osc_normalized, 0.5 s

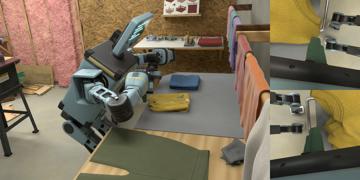R 330 -88 886, -7 37 -93, 98 18 0, 0. L 329 56 887, -1 -38 -93, -100 3 0, 0. Base. Camera 754 -1400 1512, -32 87 -38, 95 32 -7

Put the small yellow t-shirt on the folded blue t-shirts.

[0.111, -0.180, 0.268, 0.000, 0.000, 0.000, 1.00, 0.104, 0.174, 0.268, 0.000, 0.000, 0.000, 0.99, 0.000, 0.000, 0.000]
